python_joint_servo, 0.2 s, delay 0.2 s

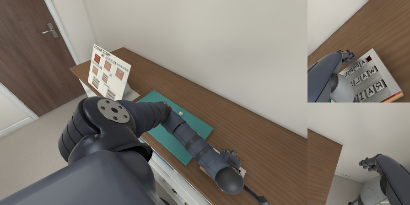R joints 114 52 -75 114 84 -98 61, 486 -199 471, 0 0 -100, 100 0 0, 96, tips 15 -12 123, 21 106 124, 4 106 125, -13 107 122, -28 104 102. L joints 46 24 -86 113 6 -99 97, 446 47 36, 7 2 -100, -96 -25 -8, 96, tips 15 24 116, 21 -117 117, 4 -118 118, -12 -119 114, -28 -113 96. Torso joints 820. Base. Head 59 47. Camera 92 68 651, 35 58 -73, 85 -52 0
right.servo_j([1.984, 0.900, -1.307, 1.982, 1.470, -1.703, 1.057])
right.gripper.move(0.096)
right.move_thumb(0.015, -0.012, 0.123)
right.move_index(0.021, 0.106, 0.124)
right.move_middle(0.004, 0.106, 0.125)
right.move_ring(-0.013, 0.107, 0.122)
right.move_little(-0.028, 0.104, 0.102)
left.servo_j([0.801, 0.416, -1.500, 1.965, 0.111, -1.726, 1.694])
left.gripper.move(0.096)
left.move_thumb(0.015, 0.024, 0.116)
left.move_index(0.021, -0.117, 0.117)
left.move_middle(0.004, -0.118, 0.118)
left.move_ring(-0.012, -0.119, 0.114)
left.move_little(-0.028, -0.113, 0.096)
torso.move(0.820)
base.move(0.000, 0.000, 0.000)
head.move(1.025, 0.823)

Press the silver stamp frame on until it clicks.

right.servo_j([1.983, 0.903, -1.307, 1.985, 1.470, -1.702, 1.058])
left.servo_j([0.850, 0.424, -1.433, 2.010, 0.255, -1.770, 1.654])
left.move_thumb(0.014, 0.024, 0.116)
left.move_index(0.021, -0.118, 0.117)
left.move_ring(-0.012, -0.119, 0.115)
left.move_little(-0.028, -0.116, 0.094)
torso.move(0.821)
head.move(1.024, 0.823)
